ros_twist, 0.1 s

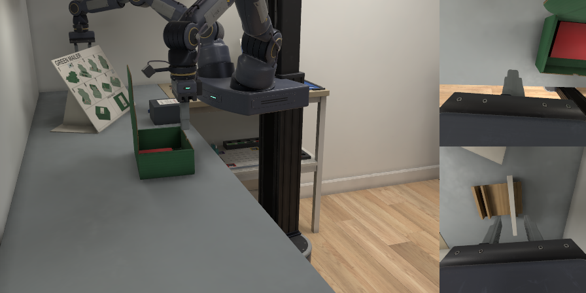R 478 -654 191, 0 0 -100, 98 -20 0, 44. L 495 522 177, 0 0 -100, -26 -97 0, 0. Base. Camera 969 1623 530, -44 -84 -33, -88 47 -2

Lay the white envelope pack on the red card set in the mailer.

right_twist: {linear: {x: 0.002, y: 0.006, z: -0.179}, angular: {x: 0.00, y: 0.00, z: 0.00}}
right_gripper: {position: 0.044}
left_twist: {linear: {x: -0.003, y: 0.003, z: 0.000}, angular: {x: 0.00, y: 0.00, z: 0.00}}
left_gripper: {position: 0.002}
cmd_vel: {linear: {x: 0.000, y: 0.000}, angular: {z: 0.00}}
